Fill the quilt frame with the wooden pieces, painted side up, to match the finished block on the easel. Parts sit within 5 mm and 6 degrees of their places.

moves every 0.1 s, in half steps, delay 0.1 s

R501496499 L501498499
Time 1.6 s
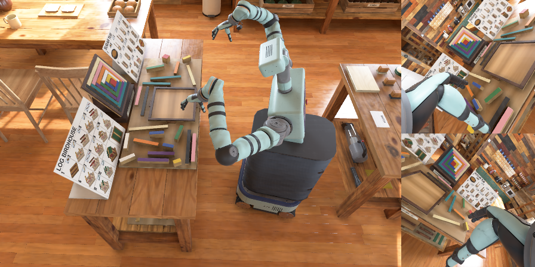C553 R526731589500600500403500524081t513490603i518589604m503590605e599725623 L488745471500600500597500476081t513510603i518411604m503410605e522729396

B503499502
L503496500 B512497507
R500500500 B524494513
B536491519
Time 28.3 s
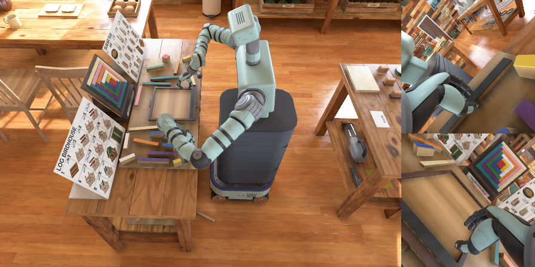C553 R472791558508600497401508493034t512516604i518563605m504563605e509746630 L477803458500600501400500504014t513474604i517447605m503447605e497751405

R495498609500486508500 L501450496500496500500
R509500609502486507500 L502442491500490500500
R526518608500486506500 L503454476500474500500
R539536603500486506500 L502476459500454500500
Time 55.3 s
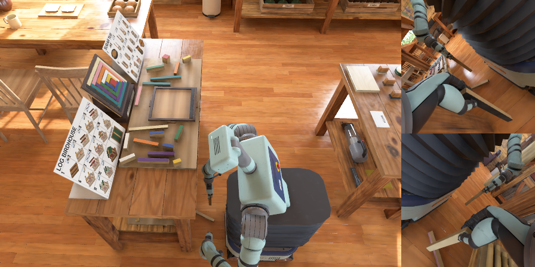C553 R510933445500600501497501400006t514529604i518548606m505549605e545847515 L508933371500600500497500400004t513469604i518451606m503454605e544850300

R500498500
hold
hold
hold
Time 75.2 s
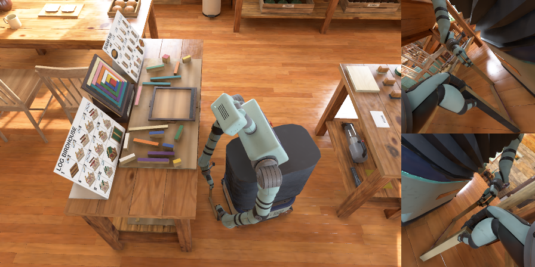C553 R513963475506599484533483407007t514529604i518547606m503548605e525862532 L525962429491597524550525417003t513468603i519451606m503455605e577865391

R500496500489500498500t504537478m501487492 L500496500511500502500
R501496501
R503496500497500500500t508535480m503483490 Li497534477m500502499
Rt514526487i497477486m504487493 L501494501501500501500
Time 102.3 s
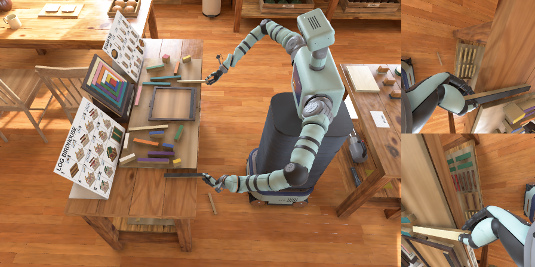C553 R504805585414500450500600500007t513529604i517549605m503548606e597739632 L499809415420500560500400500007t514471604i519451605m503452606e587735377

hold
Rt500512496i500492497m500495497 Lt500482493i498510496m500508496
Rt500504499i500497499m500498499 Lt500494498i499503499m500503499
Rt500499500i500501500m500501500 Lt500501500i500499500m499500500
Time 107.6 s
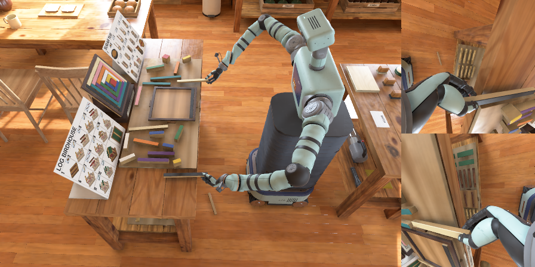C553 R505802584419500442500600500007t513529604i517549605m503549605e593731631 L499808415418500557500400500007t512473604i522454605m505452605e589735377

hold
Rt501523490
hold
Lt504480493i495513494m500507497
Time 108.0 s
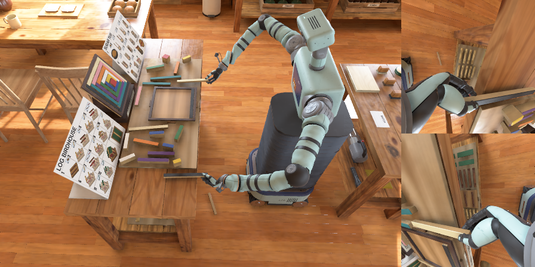C553 R505802584419500442500600500007t513529604i517549605m503549605e593731631 L499809415418500557500400500008t513473604i522454605m505452605e589735377

Lt501493498i498504498m500502499
Lt500501500i501500500m500499500
Li502499500m500498500
Lt500501500i501498500m500498500
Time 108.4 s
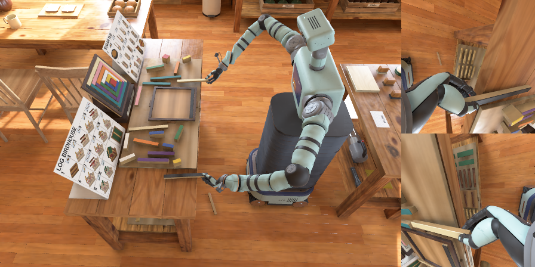C553 R505802584419500442500600500007t513529604i517549605m503549605e593731631 L499809415417500557500400500011t513475605i521453605m505451605e589735377

Lt500501500i501498500m500497500
Lt500505499i501493499m500494500
Lt500506500i499490500m499493500
Lt500503500i497492500
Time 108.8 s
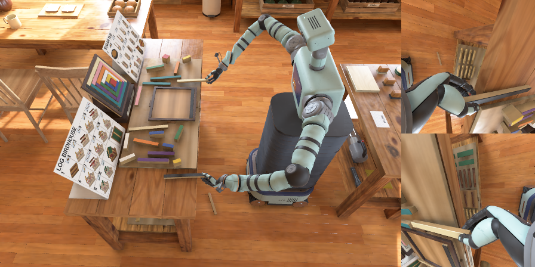C553 R505802584419500442500600500007t513529604i517549605m503549605e593731631 L499809415417500556500400500017t513478604i523449605m505446605e589735377

hold
Li497499500
Lt500499500i498500500
hold
Li499500500
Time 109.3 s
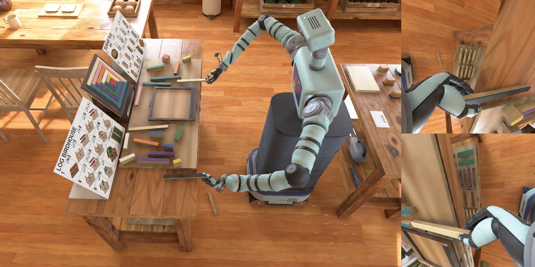C553 R505802584419500442500600500007t513529604i517549605m503549605e593731631 L499809415417500556500400500024t513479605i518442605m504442605e589735377

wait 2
L503498500501496501500t500494500i500505500m500505500
L503500500501494501500
L503498500500496500500i500505500m500505500
Lt500495500i500505500m500505500
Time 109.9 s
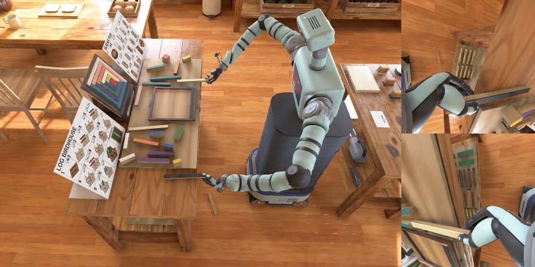C553 R505802584419500442500600500007t513529604i517549605m503549605e593731631 L499809415416500554500400500016t513475605i518446605m504446605e590737376

Lt500495500i500505500m500505500
Lt500499500i500505500m500505500
Lt500498499i500501499m500501499
Lt501489496i499506497m500503498
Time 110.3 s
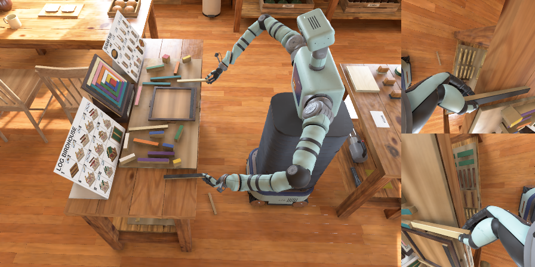C553 R505802584419500442500600500007t513529604i517549605m503549605e593731631 L499809415416500554500400500011t513473605i518450606m504450606e590737376

Lt502479492i499511495m500505497
Lt503474489i499515494m500508497
Rt500522491m500494497 Lt503476490
hold
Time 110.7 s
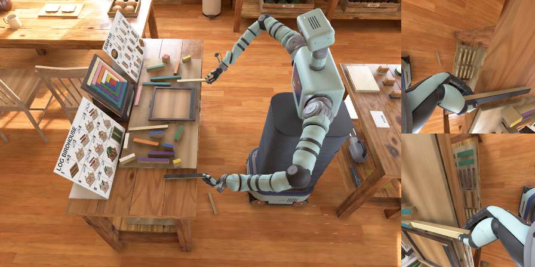C553 R505802584419500442500600500007t513529604i517549605m503549605e593731631 L499809415416500554500400500008t513471604i518451605m503450605e590737376

L501492501m500508496
L501486501
L503480500
L503476500
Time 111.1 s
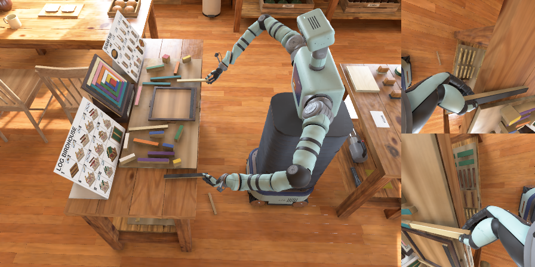C553 R505802584419500442500600500007t512529604i517549605m503549605e593731631 L499808415416500554500400500007t513471604i518451605m503451605e590736376

L501482501
hold
hold
L503498500
hold
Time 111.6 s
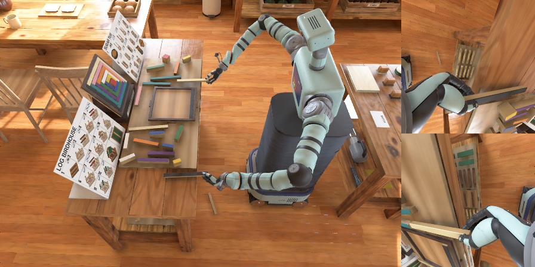C553 R505802584419500442500600500007t512529604i517549605m503549605e593731631 L499805415416500554500400500007t513471604i518451605m503451605e590733376

R501494499507500493500 L501496501495500493500
R501494499512500484500 L501494501491500486500
R501494499513500482500 L501494501489500482500t501477490m501507497
R501494499515500481500 L501494501488500481500
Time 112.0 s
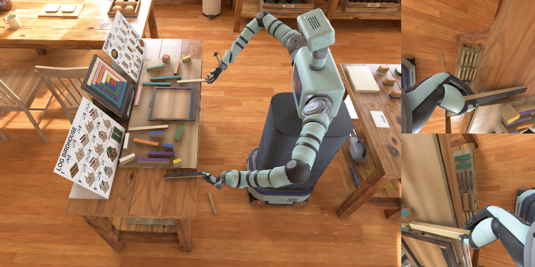C553 R505802584419509442508600505007t512529604i517549605m503549605e589725629 L499805415416508554493400504007t513471604i518451605m503451605e587729377

R501494499515500481500 L501494501488500481500
R501494501515500481500t503522491i500485494 L501494501488500481500
R501494501515500481500 L501494501488500481500
R500492500515500481500 L500492500488500484500
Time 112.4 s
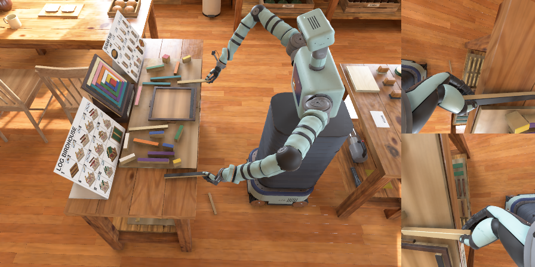C553 R505802584422526444522596515008t510529604i517548605m502551605e579711621 L499805415418524552479403513008t511470604i518451605m503449606e577716383

R500492500t505522491i500486494m501491496 L500494500491500489500m501510495
R501494501504502496500 L500496500
R503498500
hold
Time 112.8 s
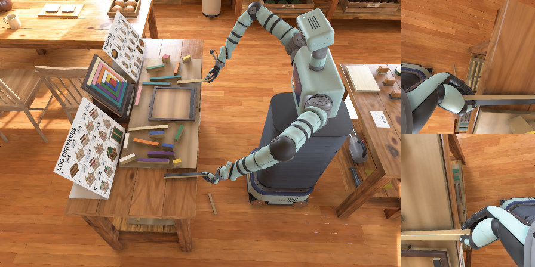C553 R505801584423535446528594520008t510529604i519548605m503551606e572703613 L499805415420532551473405518008t510470604i518451605m504449606e571709389

Lt505478491
Rt506522491i498487494m501490495
hold
R503492500495500506500 L504492501506500505500
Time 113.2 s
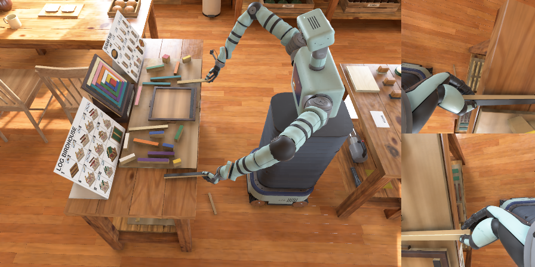C553 R505801584423535446528594520008t510529604i518548605m503551606e572703613 L499805415420532551473405518008t511470604i518451605m504449606e571709390

R504488498489500515500 L504488501511500515500
R506486500485500519500t507522491 L503484500512500519500
R503484503485500519500 L504482498512500519500
R503484503487500520500 L503482500512500519500t505478491
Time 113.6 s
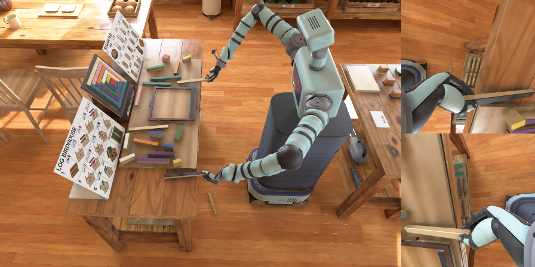C553 R505799584420522444518598512008t513529604i518549605m503550605e579709621 L499802415418520553483402510008t512470604i518451605m504450605e578714383

R501484501487500520500 L501482499512500519500
R502482504484500521500i499485493m500494497 L501482499512500519500
R503484503485500519500 L501484499511500518500
R503488503492500512500 L503488497505498513500t502477490m500507497
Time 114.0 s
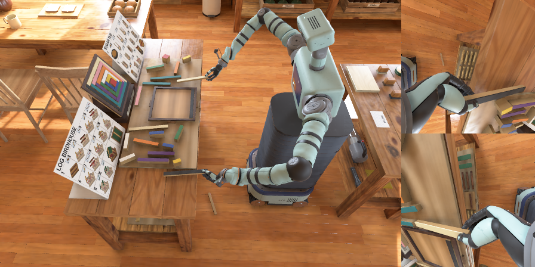C553 R504795584418505442504600502007t515529604i518549605m503548604e590720629 L499799415416504554496400502007t514471604i518451605m504451604e587723377

Rt501523490i499485494m500495498
L503498500501500501500
R501500499499500501500
R503498500
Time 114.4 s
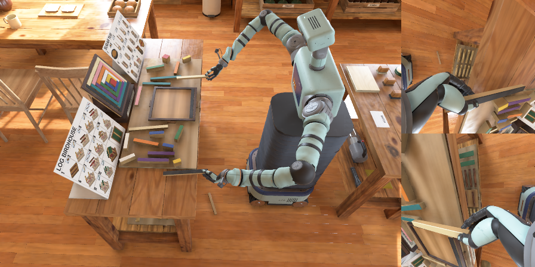C553 R504794584418501442501600500007t515529604i520549605m503549605e593724631 L499798415415500553500400500007t514471604i518451605m504451605e591727375

L501496501
hold
Lt500477490
R501510499
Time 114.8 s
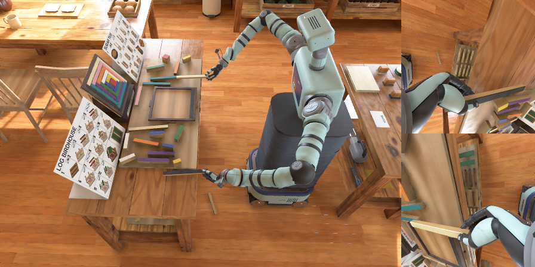C553 R505794584418500442500600500007t514529604i520549605m503549605e594725631 L499798415416500553500400500007t514471604i518451605m504451605e591727375

R501530499
R501538501
R501536501
R501528501
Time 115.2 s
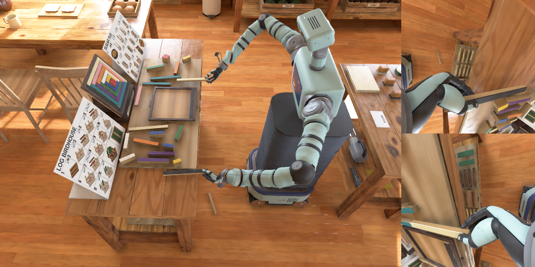C553 R504801584418500442500600500007t514529604i520549605m503549605e593730631 L499798415416500553500400500007t513471604i518451605m504451605e591727375

R503520500
R504510498
hold
hold
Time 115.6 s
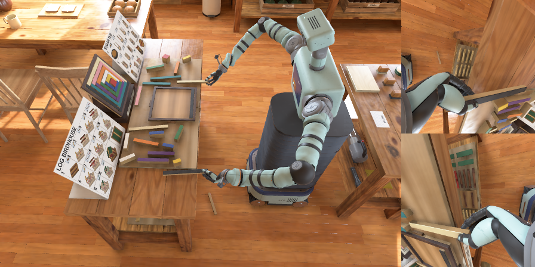C553 R505806584418500442500600500007t514529604i520549605m503549605e593735631 L499798415416500553500400500007t513471604i518451605m504451605e591727375

hold
R501496501501498501500t500512496i498493497m500497498
Rt501500500i500499500m500499500
R503498500500500500500t500499500i500501500m500501500
R503498500t500499500i501501500m500502500
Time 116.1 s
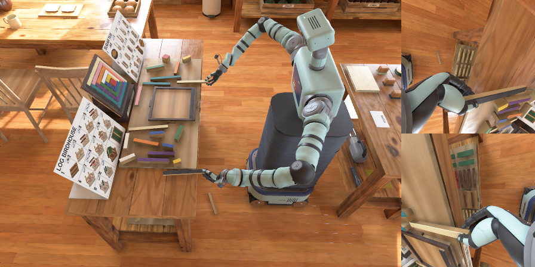C553 R505805584419500442500600501010t514527605i520550605m503550605e593735631 L499798415416500553500400500007t513471604i518451605m504451605e591727375

Rt500499500i500502500m500503500
Rt500498500i500503500m500503500
Rt499493499i500508499m500506500
Rt499495500i499506500
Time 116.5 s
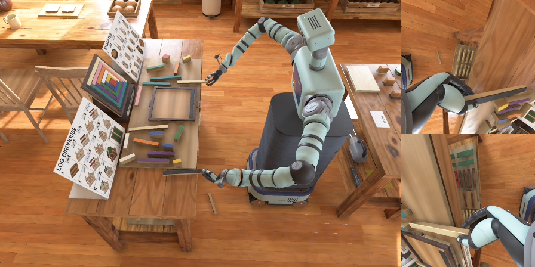C553 R505806584419500442500600500014t514526605i520552606m503553605e593735631 L499798415416500553500400500007t513471604i518451605m504451605e591727375

Ri498504500m501504500
Rt499499500
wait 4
R500498500t500505500i500495500m500496500
R501498501499498501500
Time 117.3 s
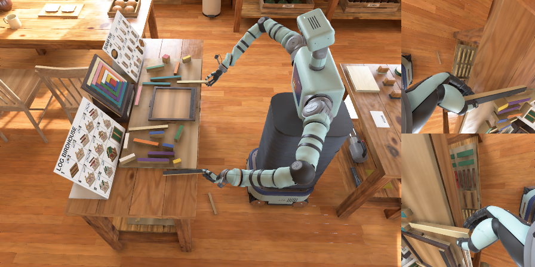C553 R505806584419500442500600500024t513521604i518557605m504558605e593735631 L499798415416500553500400500007t513471604i518451605m504451605e591727375

R501498501i500495500m500496500
Rt500504500i500495500m500496500
Rt500504500i500495500m500496500 Lt500477490
Ri500495500m500496500
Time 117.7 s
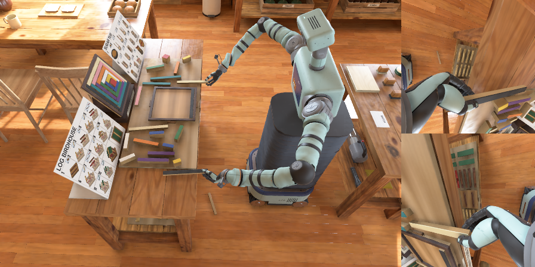C553 R504806584419500441500600500013t513527604i518551606m504553605e593735630 L499798415416500553500400500007t513471604i518451605m504451605e591727375

Rt500499500i500499500m500495500
Rt500501500i500498499m500499500
Rt501510497i499493497m500498499
Rt502520493i499488495m500497498
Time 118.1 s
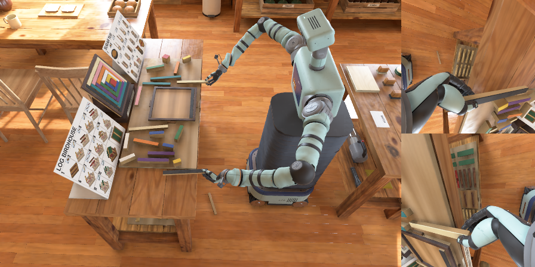C553 R504806584419500441500600500011t513526605i518549605m504550605e593735630 L499798415416500553500400500007t513471604i518451605m504451605e591727375

Rt503526489i499484493m500494496
Rt502524490m500493497
R503492500
R503484500
